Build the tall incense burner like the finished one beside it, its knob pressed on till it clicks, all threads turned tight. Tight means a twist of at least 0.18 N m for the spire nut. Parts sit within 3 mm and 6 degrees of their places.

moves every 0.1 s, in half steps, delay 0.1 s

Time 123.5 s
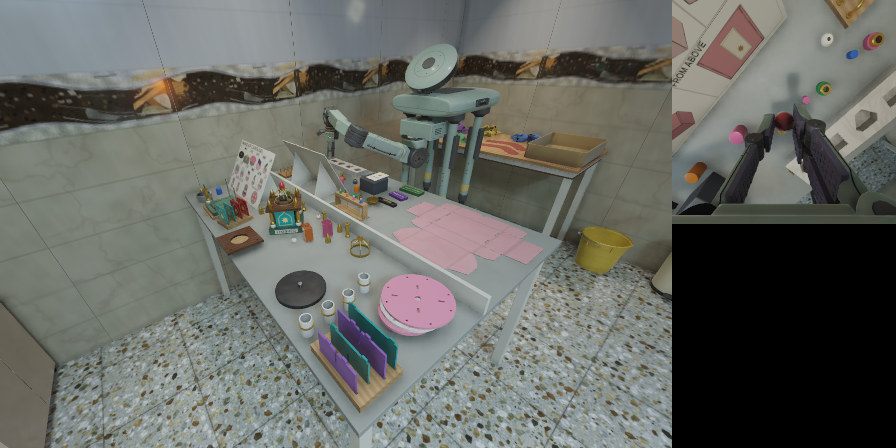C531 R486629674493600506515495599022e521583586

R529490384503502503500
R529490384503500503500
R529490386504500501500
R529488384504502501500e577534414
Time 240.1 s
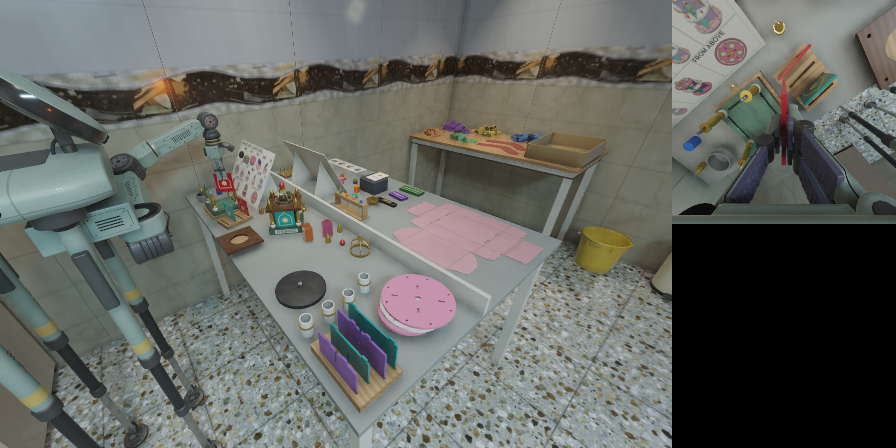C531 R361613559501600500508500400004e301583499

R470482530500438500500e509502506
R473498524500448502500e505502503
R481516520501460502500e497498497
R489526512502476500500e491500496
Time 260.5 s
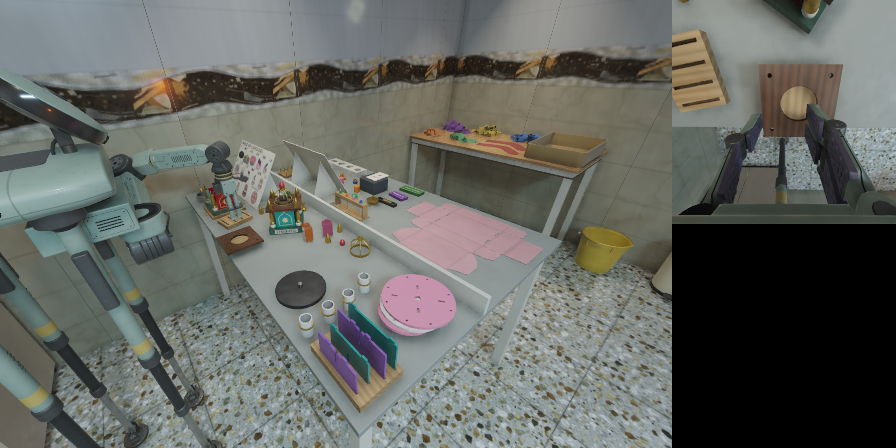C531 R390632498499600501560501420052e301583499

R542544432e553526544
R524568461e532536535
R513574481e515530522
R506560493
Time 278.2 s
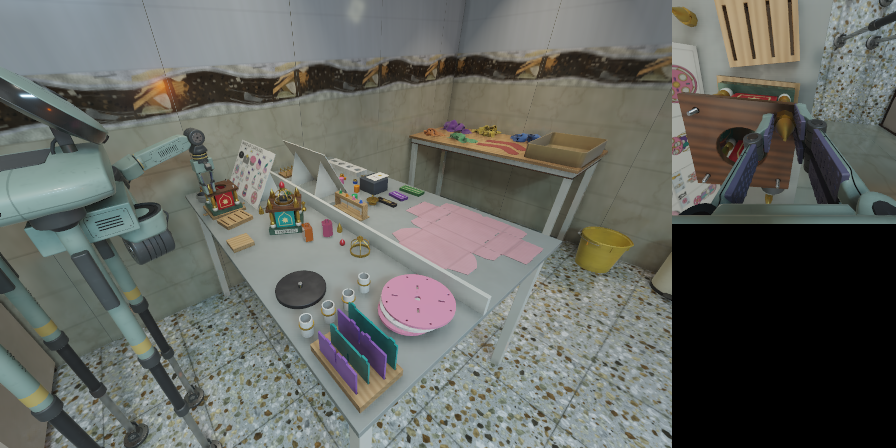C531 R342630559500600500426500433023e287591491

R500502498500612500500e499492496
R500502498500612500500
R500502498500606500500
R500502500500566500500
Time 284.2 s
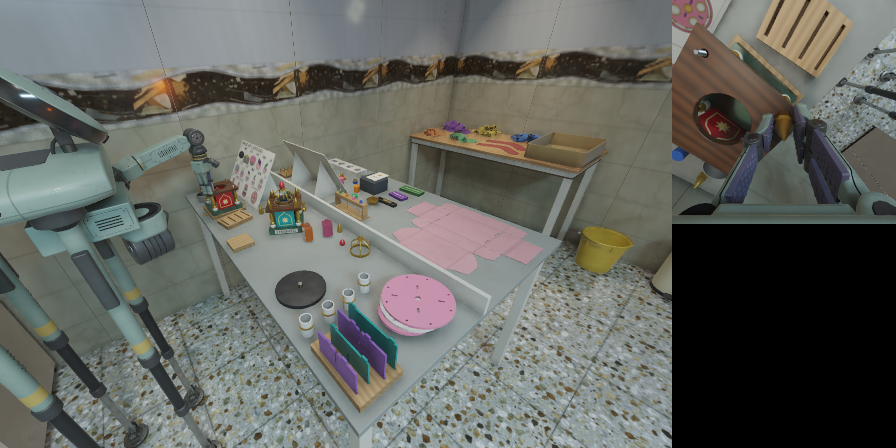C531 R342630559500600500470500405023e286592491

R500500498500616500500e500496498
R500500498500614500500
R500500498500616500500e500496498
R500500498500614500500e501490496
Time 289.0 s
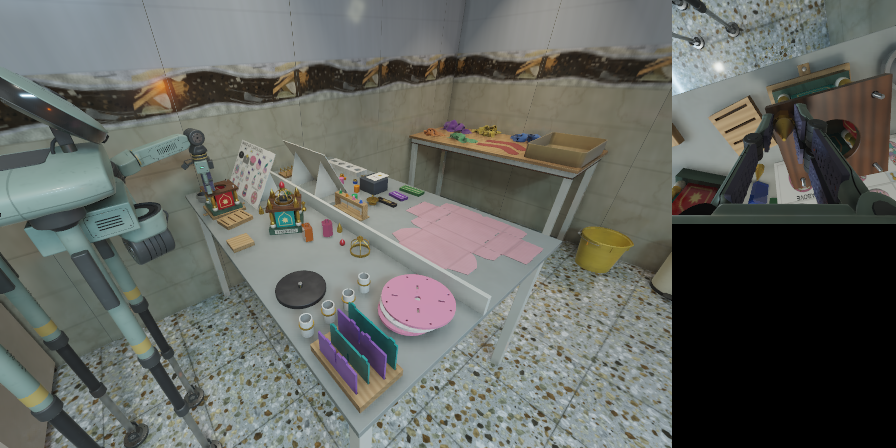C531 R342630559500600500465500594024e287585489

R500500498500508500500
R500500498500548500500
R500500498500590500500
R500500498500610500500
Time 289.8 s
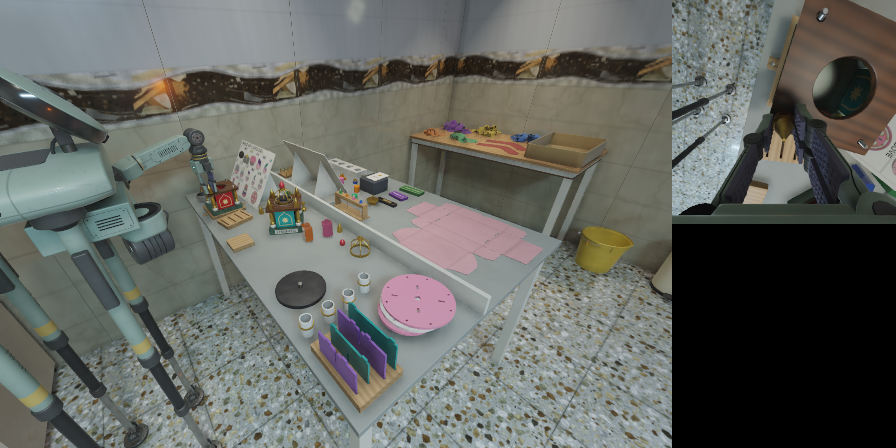C531 R342630559500600500566500575023e286591491

R500500498500614500500
R500500498500614500500e500500500
R500500498500612500500e500494498
R500502500500614500500
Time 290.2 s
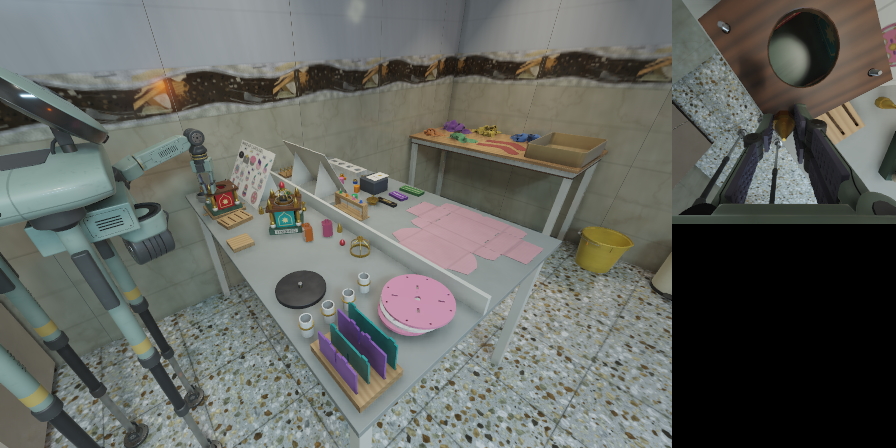C531 R342630559500600500600500501023e286592491

R500502500500614500500e499498498
R500502498500612500500
R500502498500614500500e498506500
R500502498500612500500e500490494
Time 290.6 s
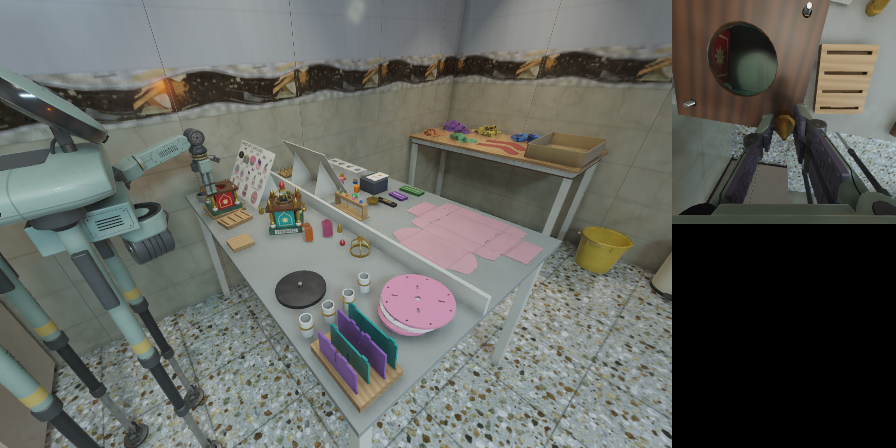C531 R342630559500600500566500425023e286592491

R500502500500610500500
R500502500500614500500
R500502500502614500500e499498498
R500502498502616500500
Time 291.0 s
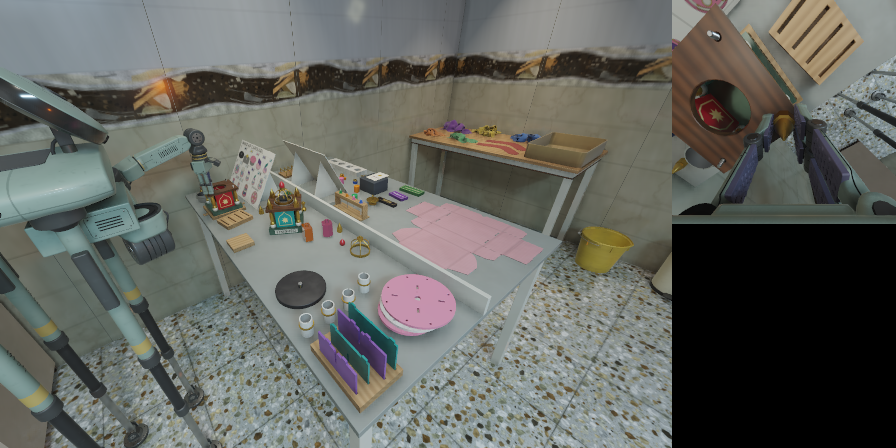C531 R342630559500600500489500401023e286593492

R500502498500614500500e498508501
R500502498500614500500e499492496
R500502500500614500500
R500502500500614500500e500508502
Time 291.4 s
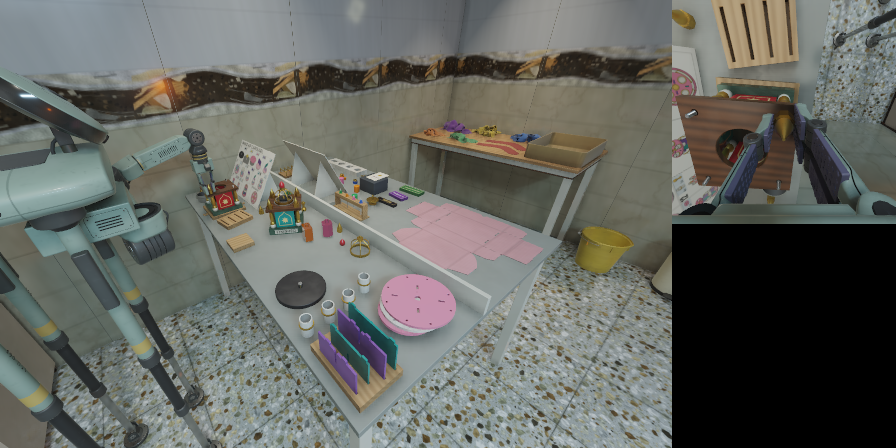C531 R342630559500600500418500443023e286591491

R500502500500612500500e499494496
R500502498500610500500
R500502498500604500500
R500502498500566500500
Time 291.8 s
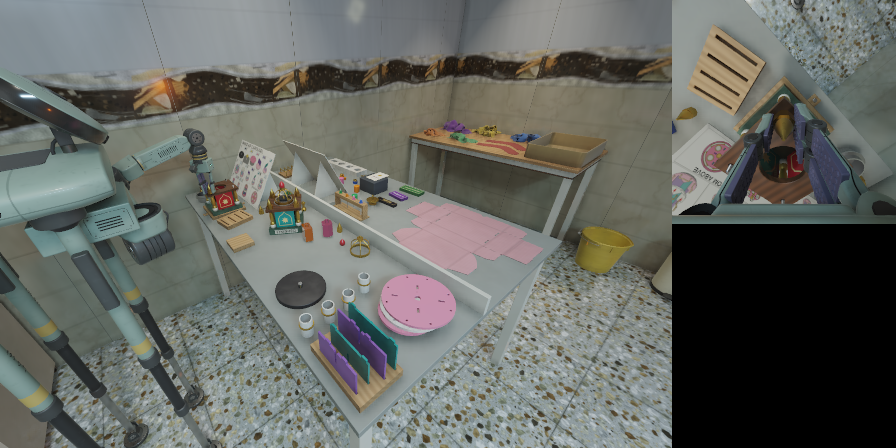C531 R342630559500600500403500522023e286592491

R500502498500526500500
hold
hold
R500500500
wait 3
R500500500500500500510
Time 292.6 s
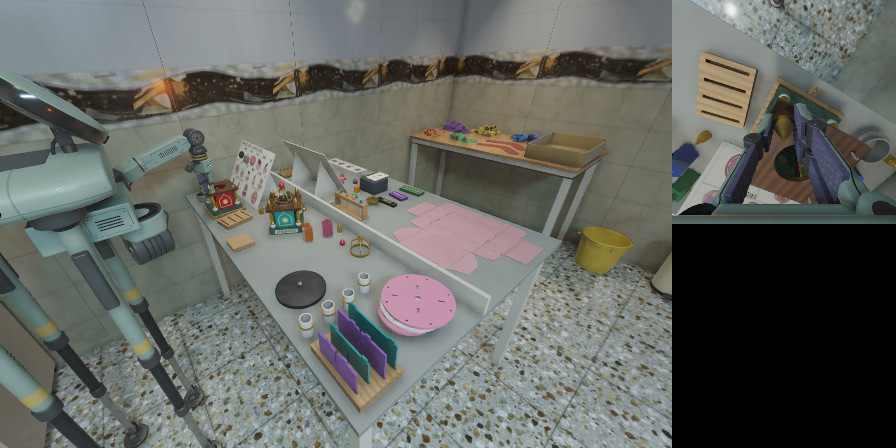C531 R342630559500600500409500542023e286594492

hold
hold
hold
R500500500500482500500
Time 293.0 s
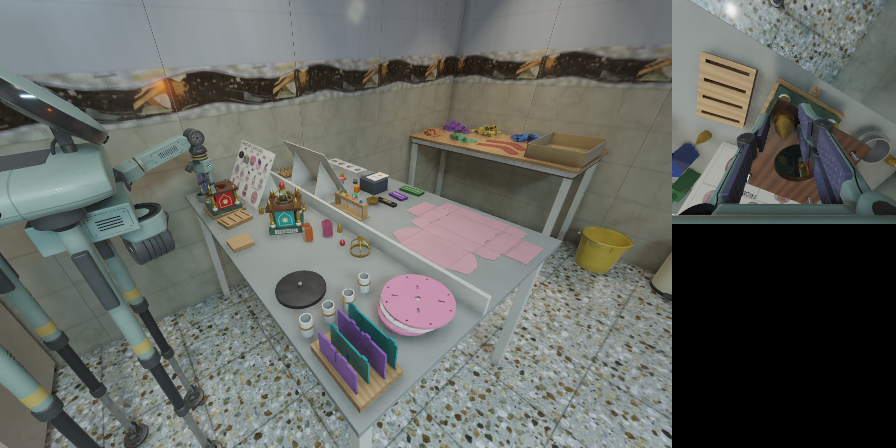C531 R342630559500600500409500542033e286594492

R500500500500438500500
R500500498500404500500
R500500498500390500500
R500500500500386500500
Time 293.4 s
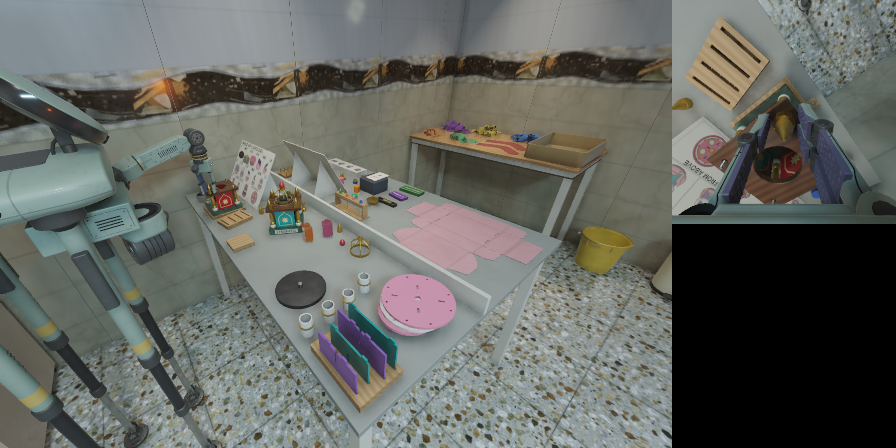C531 R342630559500600500400500492034e286592491

R500500500500388500500
R500500500500388498500e505466487
R500498500500386498500e501486494
R500498500500386500500
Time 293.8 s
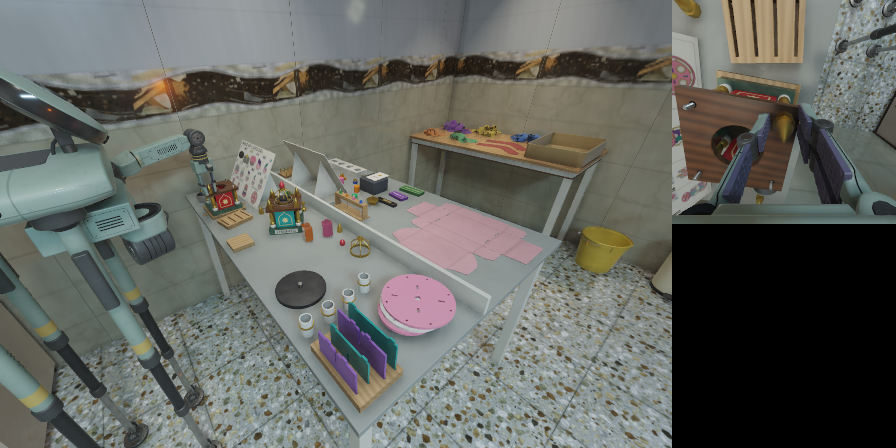C531 R342630559500600500440500420034e287586489

R500502500498388500500e501502502
R500500500500386500500e499508504
R500500500500386500500
R500500500500390500500e500500500
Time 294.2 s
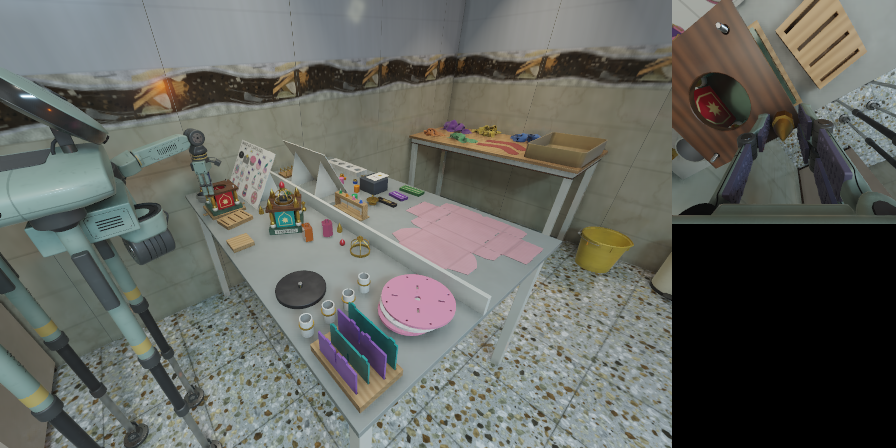C531 R342630559500600500520500402033e287586489

R500500500500386500500e498504500
R500500500500388500500e500498498
R500500500500388500500e500500500
R500500500500388500500
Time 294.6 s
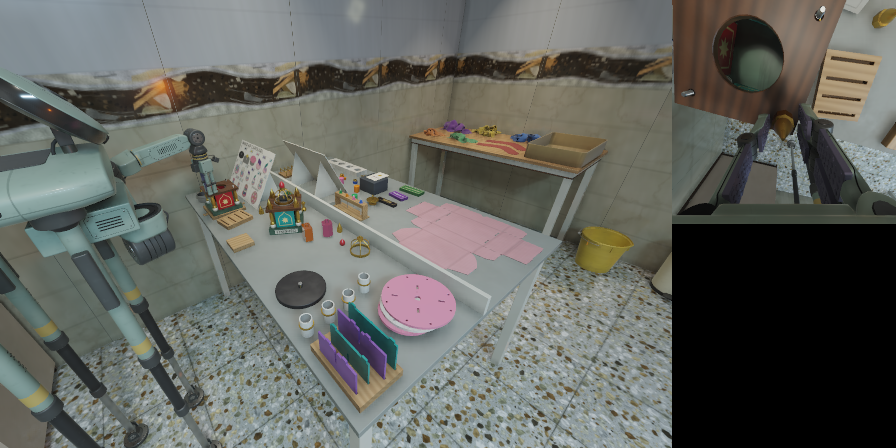C531 R342630559500600500587500450033e287585489

R500500500500388500500e497510503
R500498500500388500500
R500502500500388498500e500500500
R500500500500384500500e498502500
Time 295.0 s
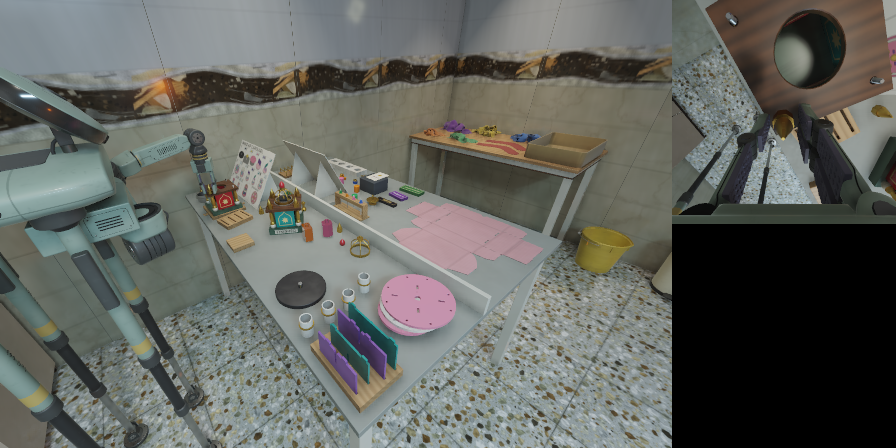C531 R342630559500600500595500532033e287586489

R500500500500388500500
R500500500500388500500e500500500
R500500500500386500500e500502500
R500500500500388500500e500506502
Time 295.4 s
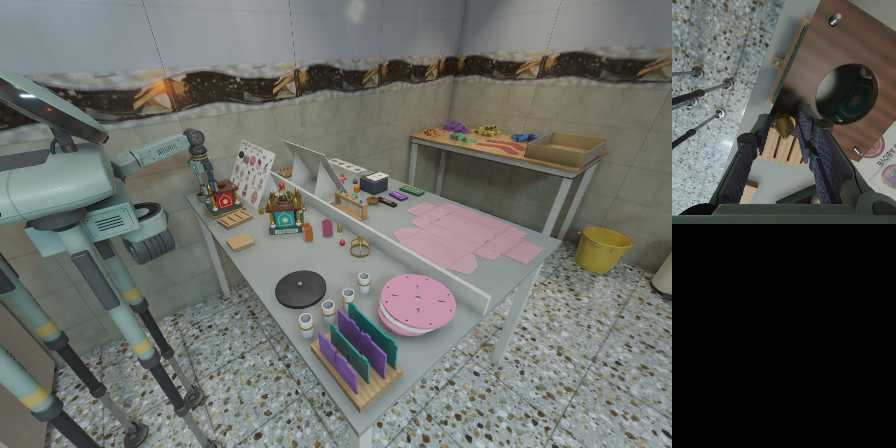C531 R342630559500600500539500592033e287585488

R500500500500388500500e500504502
R500500500500404500480
R500500500498446500500
hold
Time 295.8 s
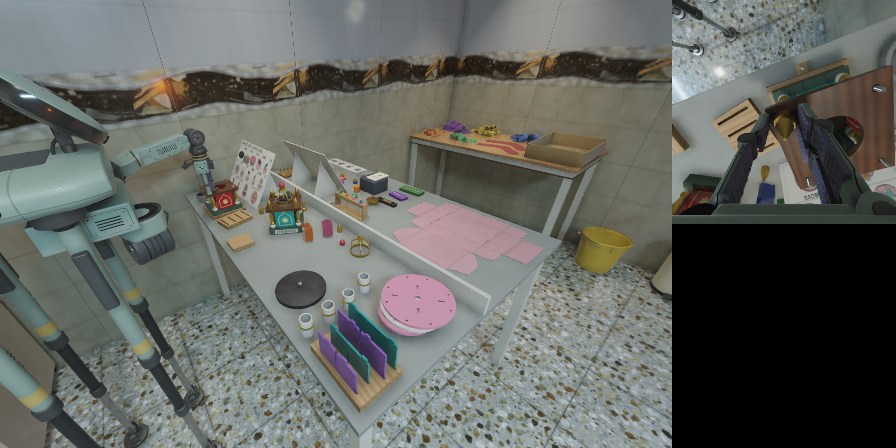C531 R342630559500600500467500594031e287585489

hold
hold
hold
hold
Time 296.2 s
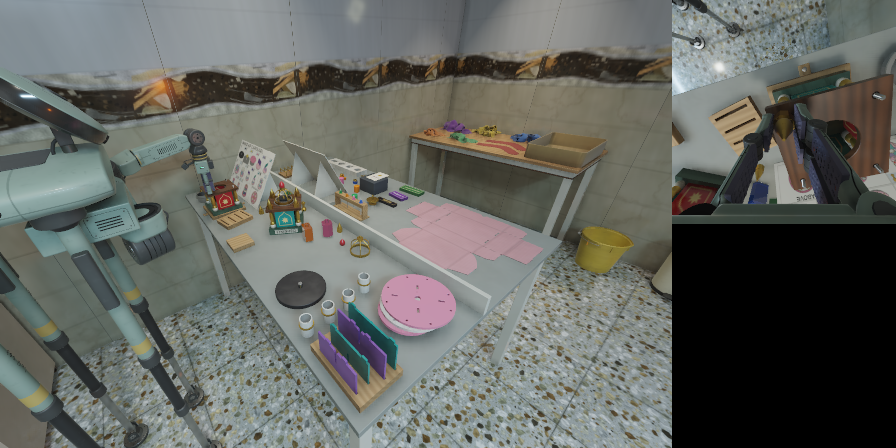C531 R342630559500600500465500594024e287585488

hold
R500500498500518500500
R500500498500562500500
R502500499500598500500
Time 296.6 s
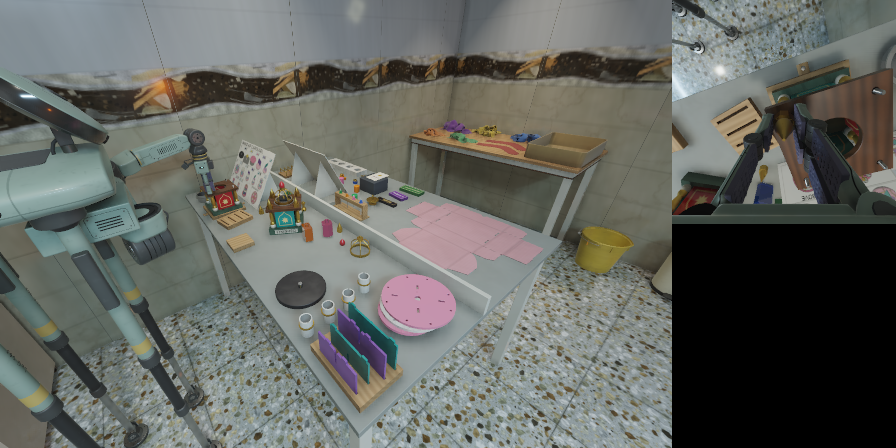C531 R342630559500600500474500597023e287585489

R502500499500614500500
R500500498500614500500
R500500498500614498500
R500500498500614498500e498508501
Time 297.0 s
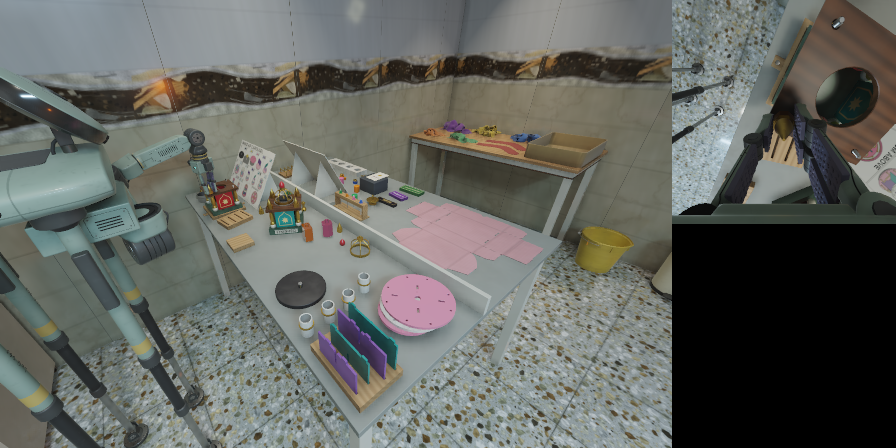C531 R342630559500600500554500584023e287590491

R500500498500614500500
R500500498500616500500
R500500498500616500500e499498498
R500500498500616500500e499490496
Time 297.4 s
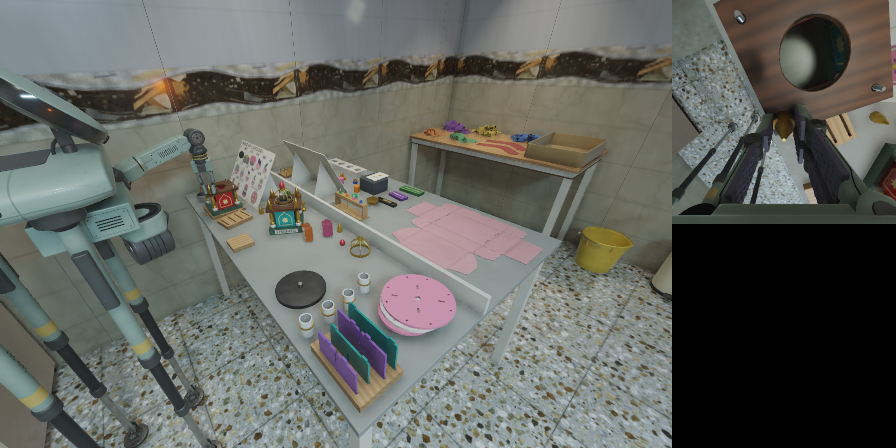C531 R342630559500600500599500516023e286593492

R500500498500614500500
R500500498500616500500e500496498
R500500498500616500500
R500500498500614500500e500508502
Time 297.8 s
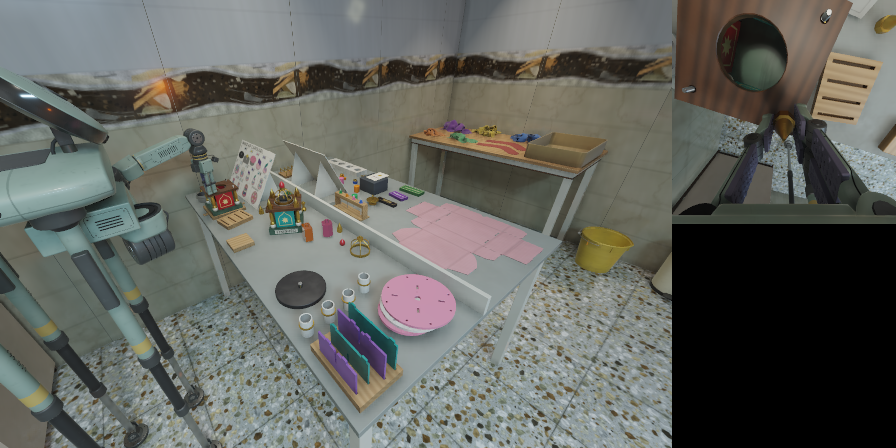C531 R342630559500600500578500437023e286592491

R500500498500616500500e500494498
R500500498500614500500
R500500498500616500500e499510504
R500500498500616500500e500494498
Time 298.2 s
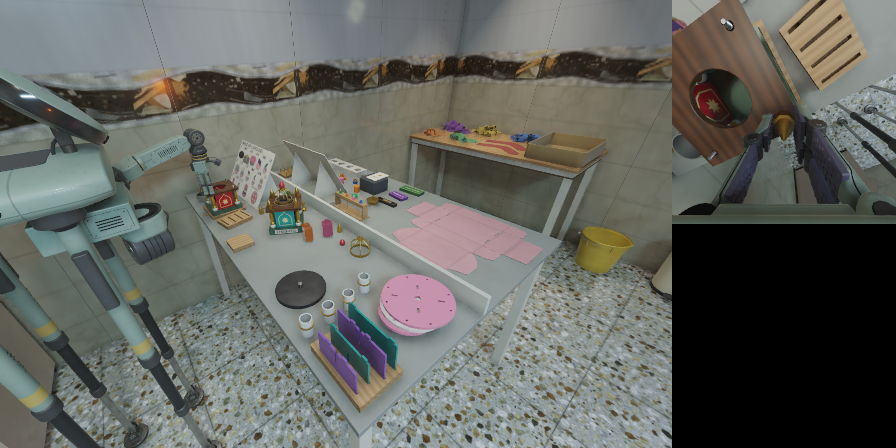C531 R342630559500600500504500400023e286592491

R500500498500614500500
R500500498500614500500e498510501
R500500498500616500500e499492496
R500500498502616500500
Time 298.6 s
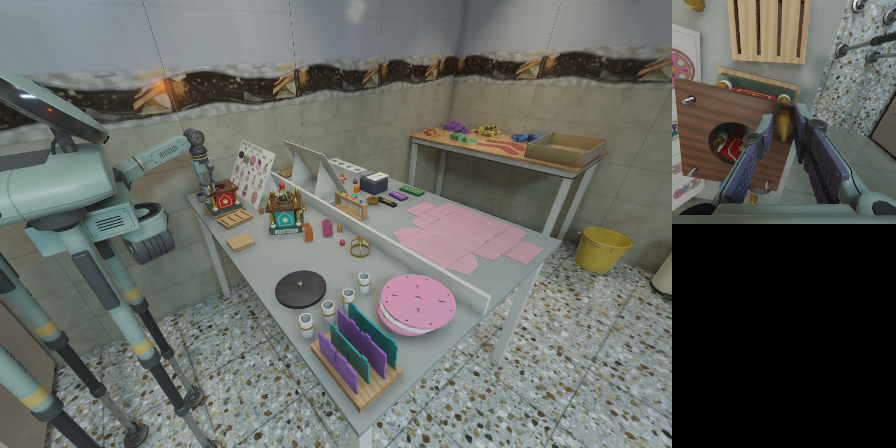C531 R342630559500600500436500423023e286593492

R500500498502614500500e500504502
R500500500500616500500e500494498
R500500500500614500500
R500500500500598500500
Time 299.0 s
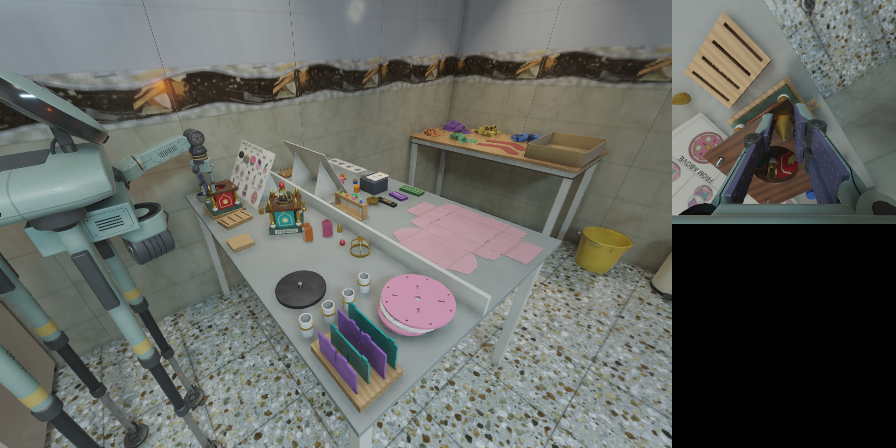C531 R342630559500600500400500509023e286592491

R500500498500552500500
hold
hold
R500500500500500500510
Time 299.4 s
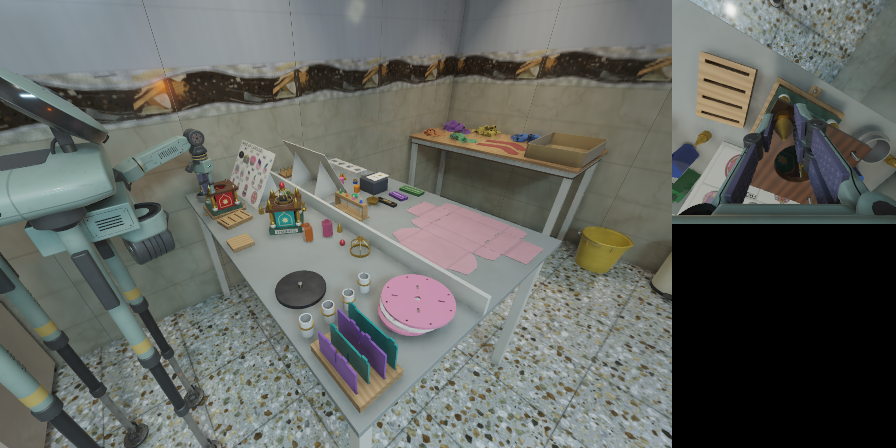C531 R342630559500600500409500542023e286594492

hold
hold
hold
R500500500500496500500
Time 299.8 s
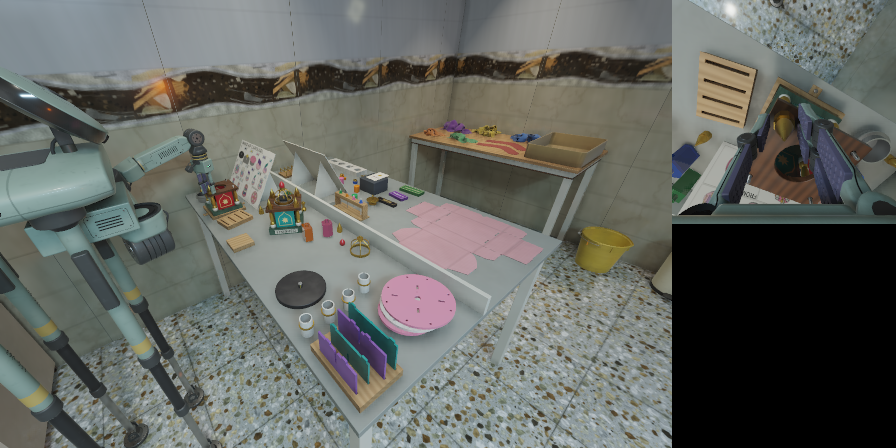C531 R342630559500600500409500542034e286594492

R500500500500460500500e501484494
R500500500500416500500
R500500500500392500500
R500500500498386500500
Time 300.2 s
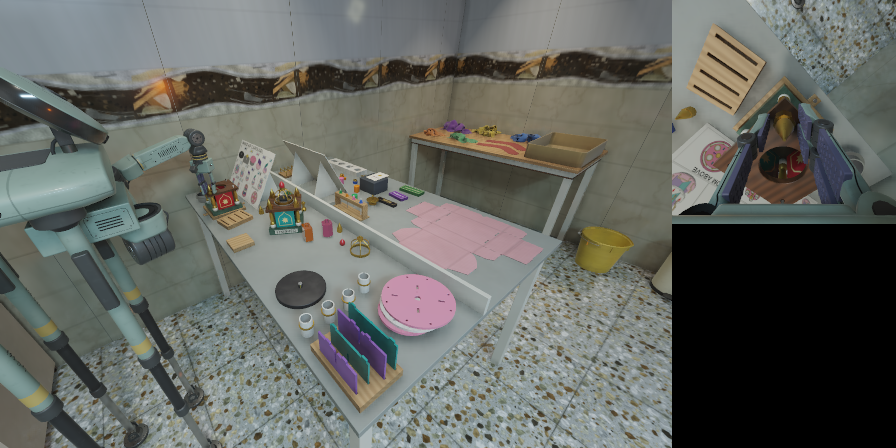C531 R342630559500600500400500502034e286591491

R500500500500388498500
R500500500500388500500
R500500500500384500500e501492496
R500500500500384500500
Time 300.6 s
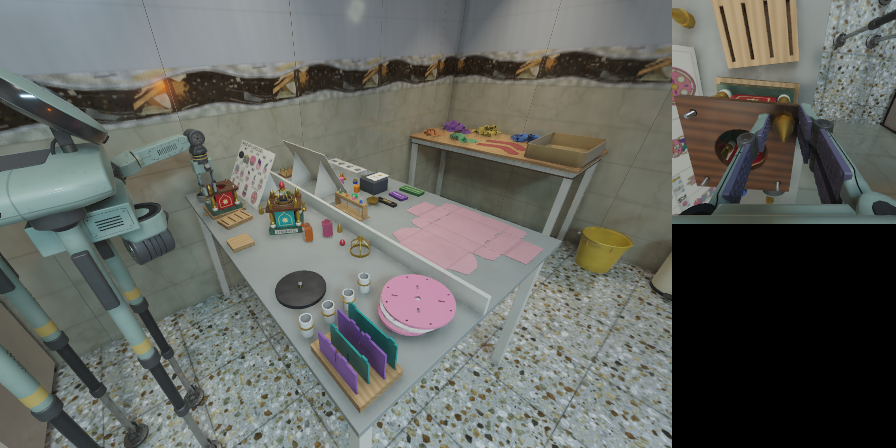C531 R342630559500600500433500426034e287586489

R500500500500386500500e499500498
R500498500500384500500e500504502
R502500500500386498500
R500500500500384500500e498504500
